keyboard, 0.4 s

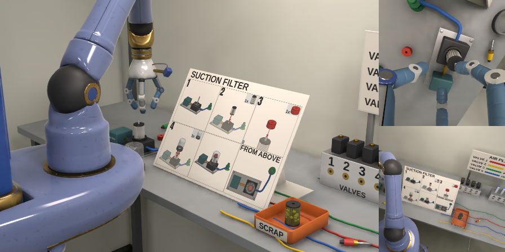R -143 489 1671, 0 100 -1, -87 0 -50, 45, tips 0 -30 146, 26 15 146, -26 15 146. Base. Camera 1448, 0 31 95, 100 1 0

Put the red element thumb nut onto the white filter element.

> d36 f50 w63 q10
